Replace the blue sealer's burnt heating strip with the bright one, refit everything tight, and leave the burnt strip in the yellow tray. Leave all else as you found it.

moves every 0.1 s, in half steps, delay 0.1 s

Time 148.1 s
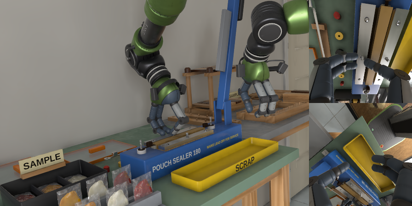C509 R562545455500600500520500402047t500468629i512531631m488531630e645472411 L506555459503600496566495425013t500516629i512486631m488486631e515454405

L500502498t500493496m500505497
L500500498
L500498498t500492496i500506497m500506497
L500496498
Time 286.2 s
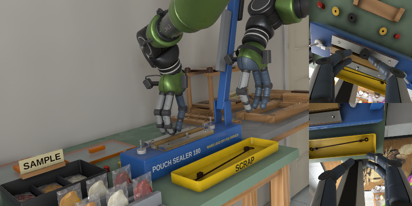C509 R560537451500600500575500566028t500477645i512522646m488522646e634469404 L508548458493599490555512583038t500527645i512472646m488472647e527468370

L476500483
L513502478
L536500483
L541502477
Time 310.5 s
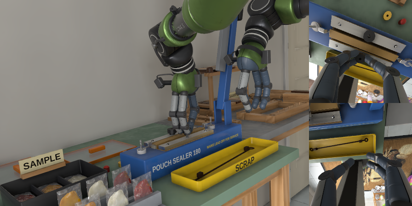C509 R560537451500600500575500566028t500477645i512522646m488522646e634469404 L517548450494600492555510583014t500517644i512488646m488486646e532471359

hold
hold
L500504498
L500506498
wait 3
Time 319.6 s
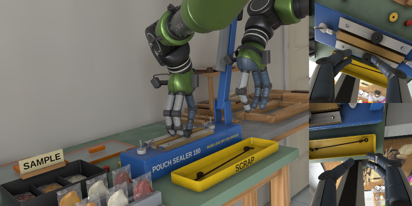C509 R560537452500600500575500566028t500477645i512522646m488522646e634468404 L515547446493599491554512583045t500534646i512472647m488472647e532471356

L513504510t500492499
L491502545
L458502550t500499500
L435502528t500501500
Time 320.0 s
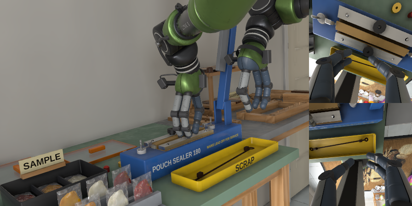C509 R560537451500600500575500566028t500477645i512522646m488522646e634469404 L518548445493599490555512583039t500527645i512472647m488472647e533471355

L448502500t500502500
L477502481
L514500480
L536500483
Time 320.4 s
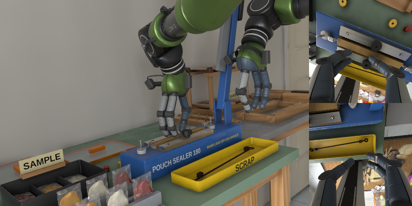C509 R560537452500600500575500566028t500477645i512522646m488522646e634469404 L510548448494599490555512583040t500529645i512472647m488472647e531470359

L541502477
L538504465
L534504462t500495500
L531504472
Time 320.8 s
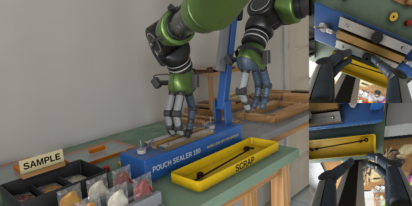C509 R560537452500600500575500566028t500477645i512522646m488522646e634468404 L515547446493599491554512583045t500534646i512472647m488472647e532471356

L513502510t500492499
L493502545t500494499
L458502550t500499500
L435502528t500501500
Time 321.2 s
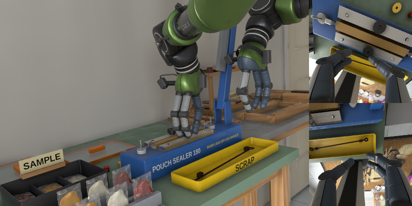C509 R560537451500600500575500566028t500477645i512522646m488522646e634469404 L518548445493599490555512583039t500527645i512472647m488472647e533471355

L446502501t500502500
L476502483
L514500480
L536500483
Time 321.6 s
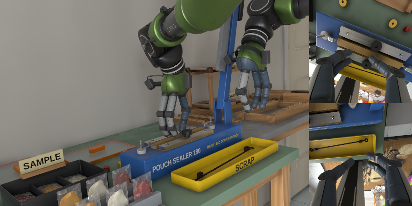C509 R560537452500600500575500566028t500477645i512522646m488522646e634469404 L510548449494599490555512583040t500528645i512472647m488472647e531470360

L541502477
L540504463
L536504461t500495500
L531504472
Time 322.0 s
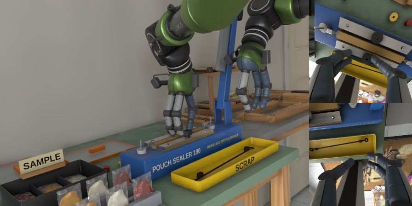C509 R560537452500600500575500566028t500477645i512522646m488522646e634468404 L515547446493599491554512583045t500534646i512472647m488472647e532471356

L513504510t500492499
L491502545t500494499
L458502550t500499500
L435502530t500501500
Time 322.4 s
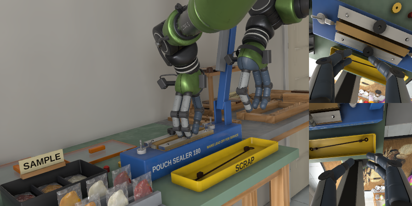C509 R560537451500600500575500566028t500477645i512522646m488522646e634469404 L518548445493599490555512583039t500527645i512472647m488472647e533471355

L448502500t500502500
L477502481
L514500480
L536500483
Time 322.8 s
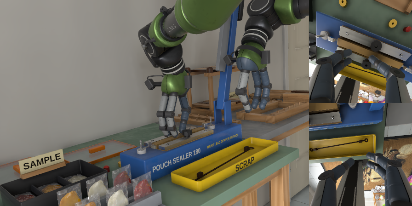C509 R560537452500600500575500566028t500477645i512522646m488522646e634469404 L510548448494599490555512583040t500529645i512472647m488472647e531470359

L541502477
L540504463
L536504461t500495500
L531504472t500493499
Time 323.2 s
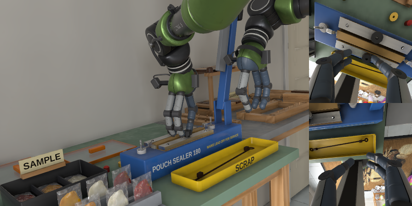C509 R560537452500600500575500566028t500477645i512522646m488522646e634468404 L515547446493599491554512583045t500534646i512472647m488472647e532471356

L513502510t500492499
L491502545
L458502550t500499500
L435502530t500502500
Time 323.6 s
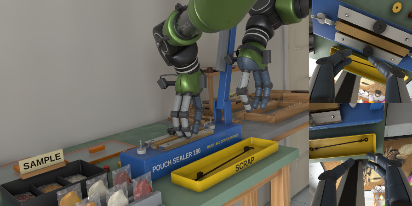C509 R560537451500600500575500566028t500477645i512522646m488522646e634469404 L518548445493599490555512583039t500527645i512472647m488472647e533471355

L448502500
L476502483
L514502480
L536502483
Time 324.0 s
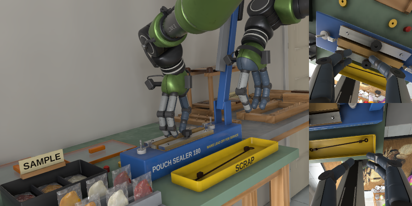C509 R560537452500600500575500566028t500477645i512522646m488522646e634469404 L510548448494599490555512583040t500529645i512472647m488472647e531470359

L541502477
L540504463
L536504461t500496500
L531504472t500494500
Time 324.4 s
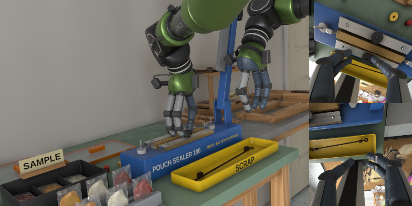C509 R560537452500600500575500566028t500477645i512522646m488522646e634468404 L515548446493599491554512583045t500534646i512472647m488472647e532471356

L513502510t500492499
L491502545
L458500550t500499500
L435502530t500502500
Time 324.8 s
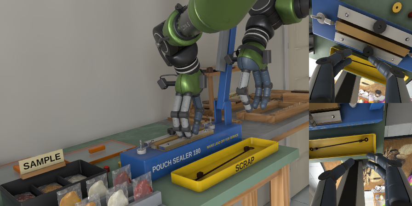C509 R560537451500600500575500566028t500477645i512522646m488522646e634469404 L518548445493599490555512583039t500527645i512472647m488472647e533471355

L441502509
hold
L483500496
hold
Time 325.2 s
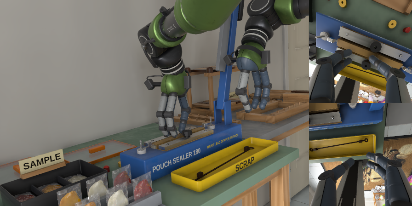C509 R560537452500600500575500566028t500477645i512522646m488522646e634469404 L510548449494599490555512583040t500529645i512472647m488472647e530470361

hold
hold
L507502491
L516502484
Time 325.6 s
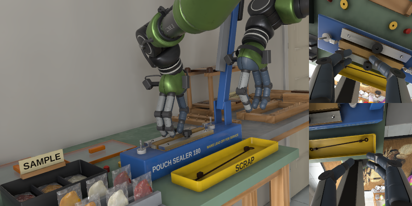C509 R560537451500600500575500566028t500477645i512522646m488522646e634469404 L509548449493599490555512583041t500529645i512472647m488472647e530470361

L530502482
L540502485
L541502477
L540504463t500498500
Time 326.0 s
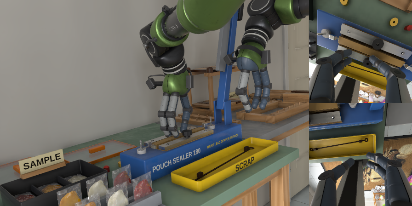C509 R560537452500600500575500566028t500477645i512522646m488522646e634469404 L512548448493599491554512583042t500531646i512472647m488472647e531471358

L536504461
L531504472t500494499
L513502510t500492499
L491502545
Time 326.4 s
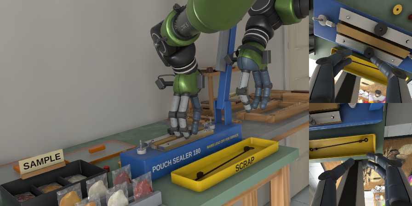C509 R560537452500600500575500566028t500477645i512522646m488522646e634468404 L517548444493599490554512583045t500533646i512472647m488472647e533471353

L458502550t500499500
L435502530t500501500
L448502500t500502500
L475502481
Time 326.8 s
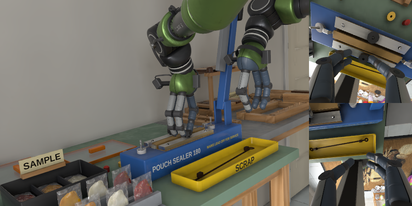C509 R560537451500600500575500566028t500477645i512522646m488522646e634469404 L514548449494599490555512583039t500528645i512472647m488472647e531470360

L514500480
L536500483
L541502477
L540504463
